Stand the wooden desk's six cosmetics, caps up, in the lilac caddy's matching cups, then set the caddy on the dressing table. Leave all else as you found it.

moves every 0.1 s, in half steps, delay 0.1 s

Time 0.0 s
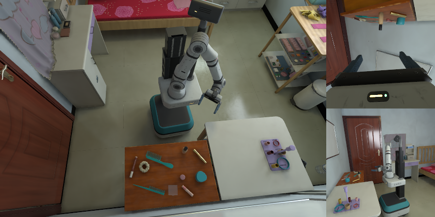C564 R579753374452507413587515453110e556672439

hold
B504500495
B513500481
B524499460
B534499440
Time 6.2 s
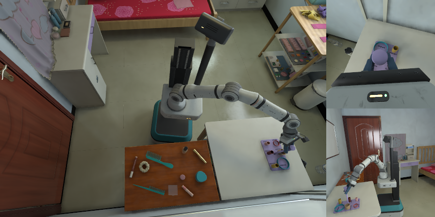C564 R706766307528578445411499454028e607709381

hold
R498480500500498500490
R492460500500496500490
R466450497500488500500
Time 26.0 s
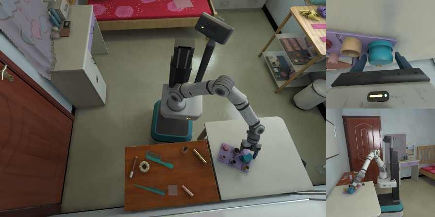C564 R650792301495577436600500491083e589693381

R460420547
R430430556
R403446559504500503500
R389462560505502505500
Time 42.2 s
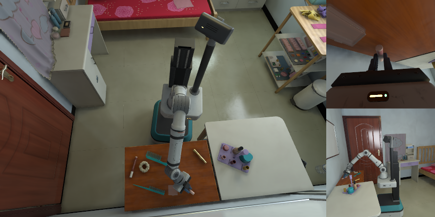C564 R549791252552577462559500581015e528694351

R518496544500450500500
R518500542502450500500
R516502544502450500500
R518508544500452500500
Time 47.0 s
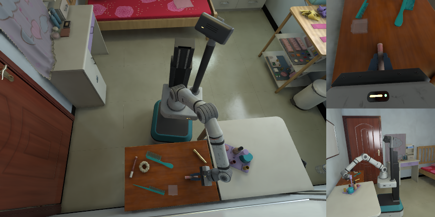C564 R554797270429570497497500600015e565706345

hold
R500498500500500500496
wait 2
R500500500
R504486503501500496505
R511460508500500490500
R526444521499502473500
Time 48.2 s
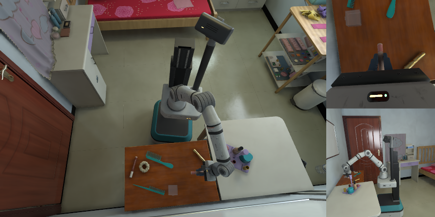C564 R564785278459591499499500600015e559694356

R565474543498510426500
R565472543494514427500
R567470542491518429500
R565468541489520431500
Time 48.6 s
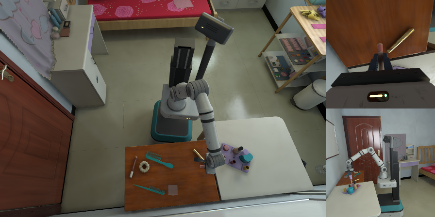C564 R577779287508600498508501600015e550684368

R565468541486524434500
R565468541485526442500
R567470542484528448500
R574478539486528457500
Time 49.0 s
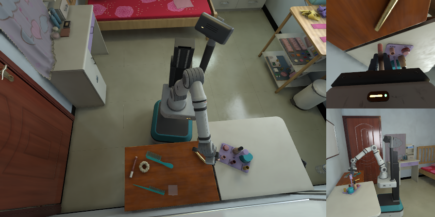C564 R590773295548586484526504596015e544677382

R582492538489528463500
R580512530495522473500
R568532515499514484500
R546536503503506493500
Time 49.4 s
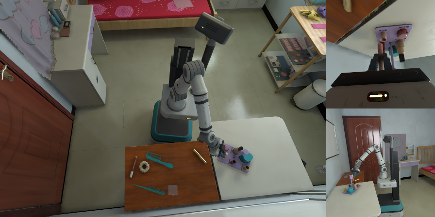C564 R606773302562572469544502590015e544674391

R524520501
hold
hold
hold
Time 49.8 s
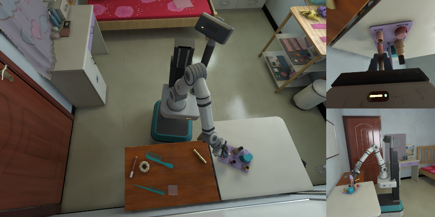C564 R610776302563571469545500589015e547675387

hold
R500502500
R502510500498500502500
R502518498
R502520500498500500500
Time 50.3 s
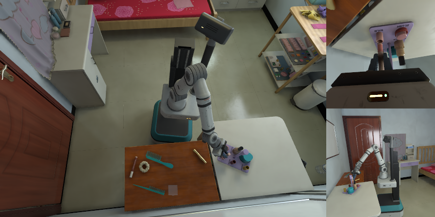C564 R611778302562571468545501589015e547675387

R500522500
R500528500
R500536498
R500532500
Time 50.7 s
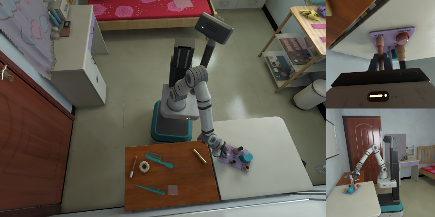C564 R611783302563571468545501589015e549676384

R500522500
R500512500
R500510500500500500514
hold
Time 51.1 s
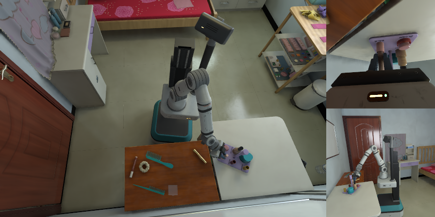C564 R611787302563571468545501589015e550678380

hold
hold
hold
hold
R479476502
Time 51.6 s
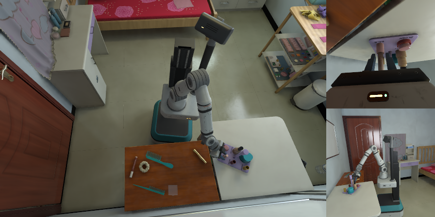C564 R611788302563571468545501589029e550678380

R455454503500496502512
R421452499497488504500
R396470490497478506500
R381488483498470508500
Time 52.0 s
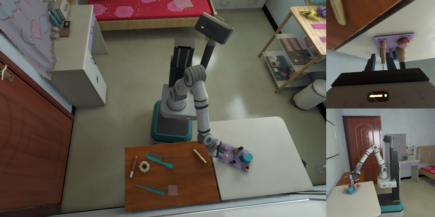C564 R602781302563571469542502591029e545676385

R377496482498466510500
R377502482496462511500
R375504482496458511500
R375506482495454513500
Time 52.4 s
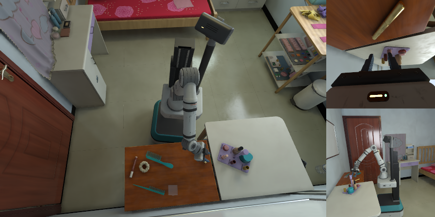C564 R578779298564574482520506598041e537677381

R376506480495450513500
R376506480493448513500
R376506480493448513500
R375506482493446515500
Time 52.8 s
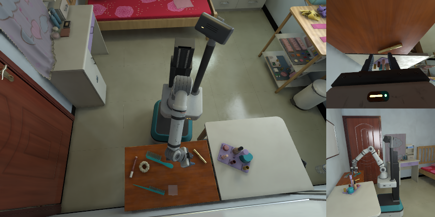C564 R552780294561579501485511598041e529681370

R373506482495446515500
R372506479495446515500
R372506479495446515500
R372504479493446513500
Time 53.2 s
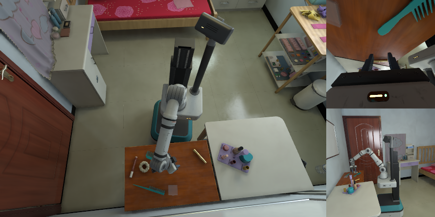C564 R526781290549585518449511585041e520689360

R372504477493448513500
R372506477493450513500
R374506478495450513500
R372504475496454511500
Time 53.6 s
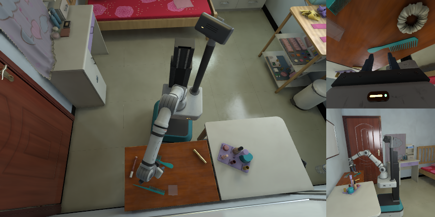C564 R500782286532590529421509561041e512698351

R373504473496458511500
R372506475496462511500
R379506475496464509500
R390504477497472507500
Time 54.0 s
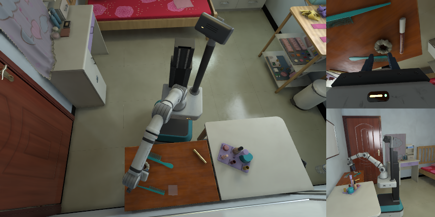C564 R474782281516593533406503535041e503709344

R410504481497480506500
R447502488
hold
hold
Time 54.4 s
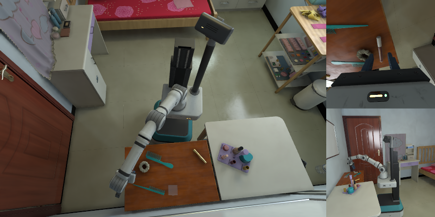C564 R455783277508594533402501521041e495721339

R502500500
R502506500
R506524501
R509546504
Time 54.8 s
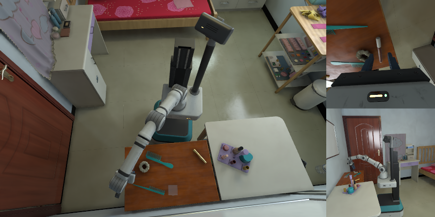C564 R455783277507594533402500521041e495721339

R509554506
R507546507
R503536507
R501528504
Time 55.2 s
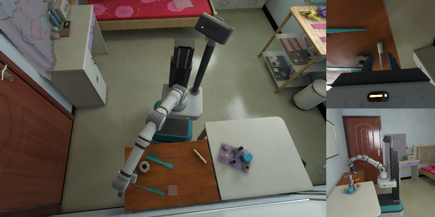C564 R457793278507594533402500521041e495720339

R499520504
R501514504500500500471
R500508502
R500506500
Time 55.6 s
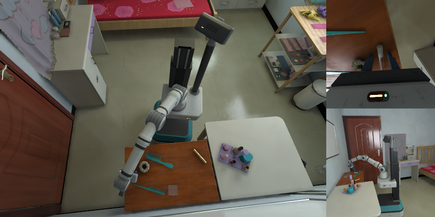C564 R457797279507594533402500521041e495721339

hold
hold
hold
hold
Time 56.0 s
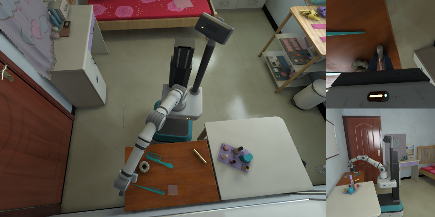C564 R457798279507594533402500521015e495721339

hold
R502500500500500500497
R502500500500500500497
R500500500500500500497
R500500500500500500497
R500496500500500500496
R502472500498500500505
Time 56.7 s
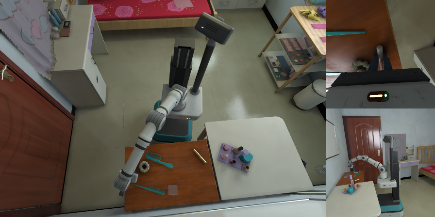C564 R457798279507594533402500521014e495721339

R508442500494496499500
R535420501489488492500
R567416501487478485500
R596428500486470477500
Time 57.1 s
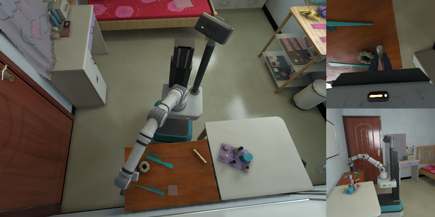C564 R462786279509595529401505515014e497715342

R614446502489464473500
R622464501490462469500
R628470502488460465500
R630472503485458462500
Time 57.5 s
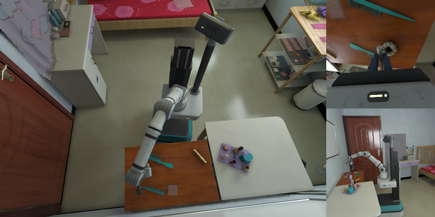C564 R485776279521595524404524489014e507702348

R630474503483458462500
R630476503481456462500
R630476503479456459500
R630474503477456459500
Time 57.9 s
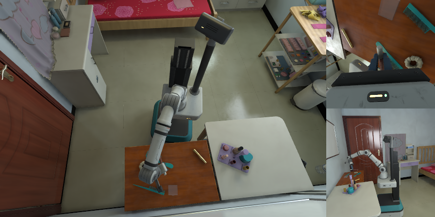C564 R511771280538590522421544457014e515695353

R630474503475458459500
R630474503473458458500
R628472504471458458500
R628472504470460457500
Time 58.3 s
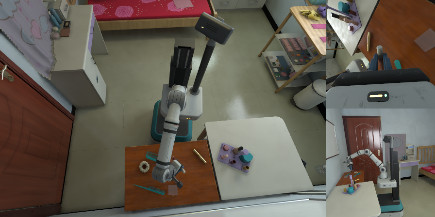C564 R538765281556580521453552429014e522692355

R628472504468462457500
R630472503467464459500
R628472502467466461500
R628472504469468461500
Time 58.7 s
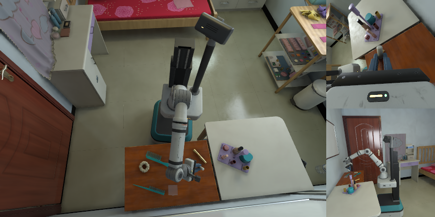C564 R564760282572566522489542410014e529690357

R626472504469468461500
R628474504468470463500
R627478506470472466500
R626486514474474468500
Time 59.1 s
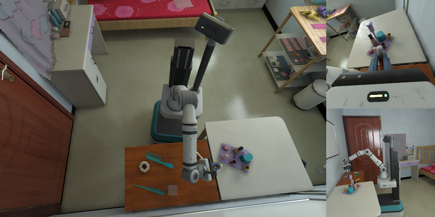C564 R590754284582551526518521404014e537691355

R623498520477474469500
R617512529485476473500
R607526535492480478500
R587530537497484485500
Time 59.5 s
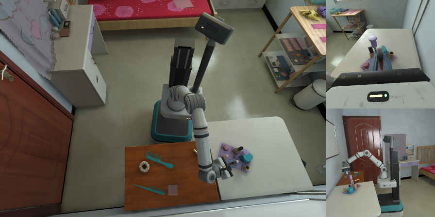C564 R615755289585538535537502407014e547694352

R563528531500488492500
R533518519501492496500
hold
hold
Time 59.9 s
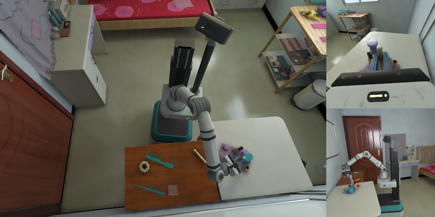C564 R626760294584534542544499410014e554697350

hold
R500504500502500502500
R502510500
R502516500
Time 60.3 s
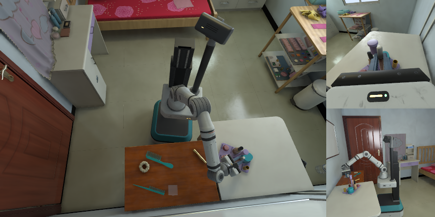C564 R626760294584534542544500410014e554698350

R500520500
R500528502
R500538500
R500540500
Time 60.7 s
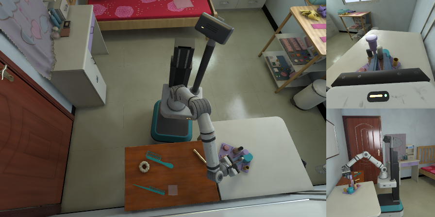C564 R626765294584534542545500410014e555699348

R500536500
R500526500
R500516500
R500508500
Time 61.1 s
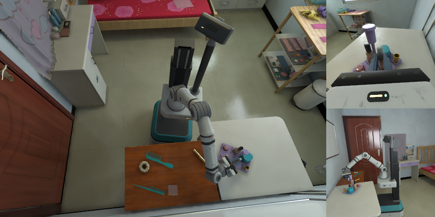C564 R626772294584534542544500410014e556702346

R500504502500500502514
hold
R500500500500500500500
hold
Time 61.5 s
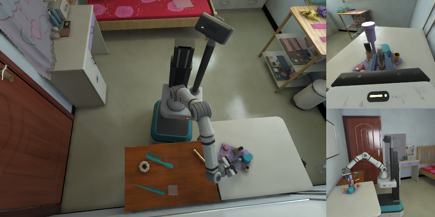C564 R626773294584535542544501410025e556702345

hold
hold
hold
hold
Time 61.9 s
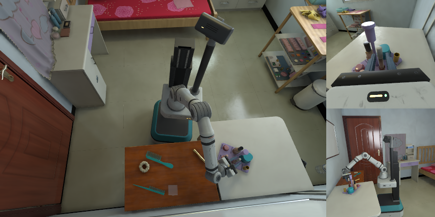C564 R626773294584535542544500410028e556702345

hold
hold
R486470497500502500500
R467444494502508502515
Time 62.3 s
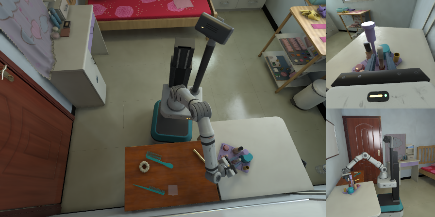C564 R626772294584535542544501410028e556702345

R435444502502526513500
R412470512504546521500
R406496521505560527500
R412520522506566530500
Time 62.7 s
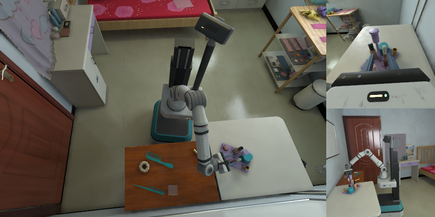C564 R612763295588542523522506403042e548691356

R421534521506566530500
R422538522506566530500
R420540523506566532500
R420540525506566532500
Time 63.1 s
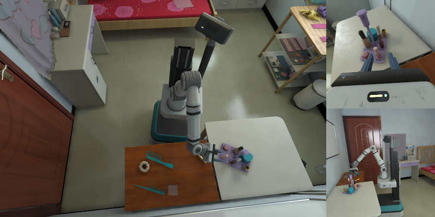C564 R595770299578560485474510404043e541678378

R413542528506566530500
R408544531506564530500
R410544532505554525500
R423536530504538519500
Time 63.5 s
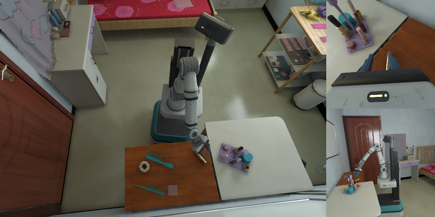C564 R577779305550575458432504426043e538672396

R452524517504520511500
R482508507
hold
R502500500500500500500
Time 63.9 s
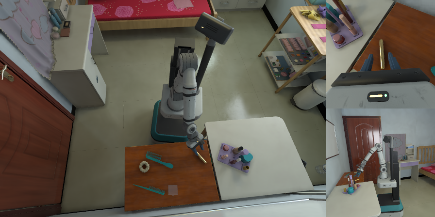C564 R568783308540579453423500436043e537671402

hold
hold
R502524490
R506546481500502500500
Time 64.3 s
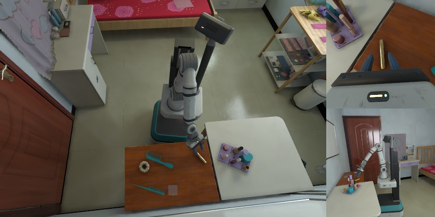C564 R569783308540579453423500436043e537671402

R508552479
R509542487498502500500
R508532491
R506528491
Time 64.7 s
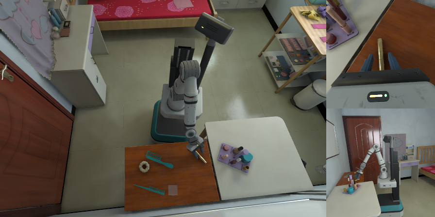C564 R570793305539579452422500437043e539673391

R503520493
R503514496500500500469
R502508498
hold
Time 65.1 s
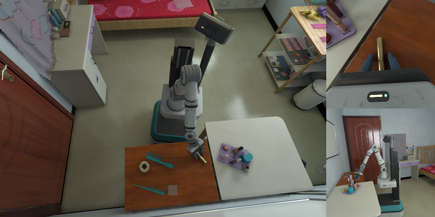C564 R571797304539579452422500437043e540675386

hold
hold
hold
hold
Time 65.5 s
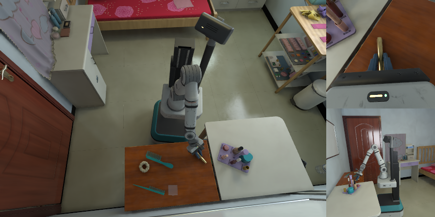C564 R571797304539579452422500437016e540675385

hold
R500502500500500500495
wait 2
R505472495496496501500
R514442489490492500500
R535414476482476499500
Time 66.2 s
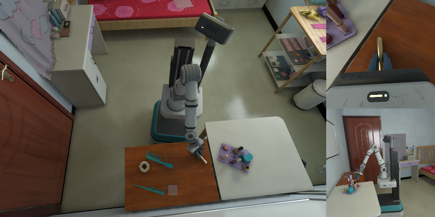C564 R572794303540578451424499436016e540675386

R554406464480460500500
R568406456479446504500
R572410455480440510500
R570420454484436517500
